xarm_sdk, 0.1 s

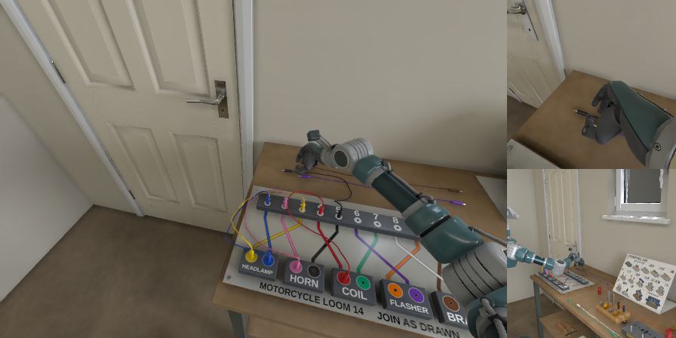R 690 10 888, -4 54 -84, 100 9 1, 11, tips 18 29 106, 17 66 108, 6 43 74, -10 40 66, -22 39 59. Base. Camera 134 17 1390, 70 18 -69, 24 -97 0
arm.set_servo_cartesian([690.1, 10.3, 888.1, 179.1, -32.8, 95.5])
arm.set_gripper_position(96)
arm.move_thumb(17.5, 28.5, 106.3)
arm.move_index(17.4, 65.7, 107.5)
arm.move_middle(6.3, 43.2, 74.2)
arm.move_ring(-10.0, 39.8, 66.1)
arm.move_little(-21.6, 38.8, 59.5)
base.move(0.0, 0.0, 0.0)

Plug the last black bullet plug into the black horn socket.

arm.set_servo_cartesian([693.3, 21.8, 871.6, 179.2, -32.9, 95.1])
arm.set_gripper_position(97)
arm.move_thumb(17.6, 28.4, 106.3)
arm.move_index(17.3, 65.5, 107.4)
arm.move_middle(6.3, 43.3, 74.4)
arm.move_ring(-10.0, 39.8, 66.0)
arm.move_little(-21.4, 38.7, 59.5)
base.move(0.0, -0.2, 0.0)
